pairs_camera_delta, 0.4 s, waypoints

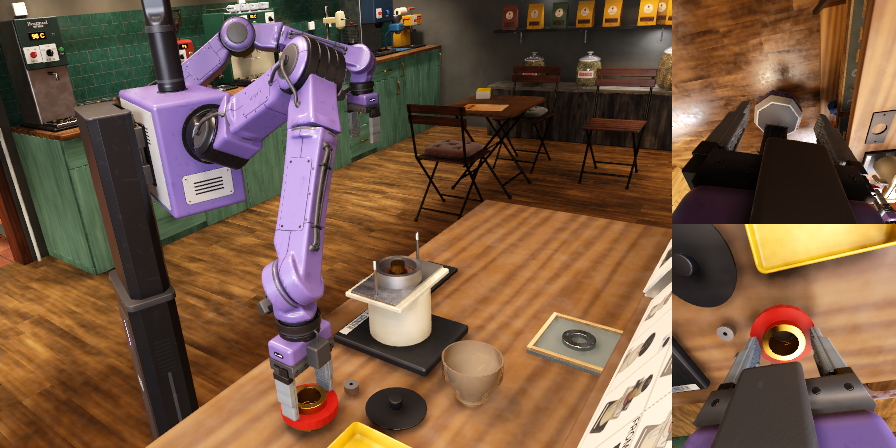R -45 275 891, 8 92 38, -62 35 -70, 72. L 84 -257 1614, 8 92 38, 52 28 -81, 94. Base. Camera 633, -8 -92 -38

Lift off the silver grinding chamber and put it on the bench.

R: position x=+12 y=-73 z=-7 grip=+6 | L: position x=+0 y=+0 z=+0 | base forward=+0 left=+0 turn_left=+0.0
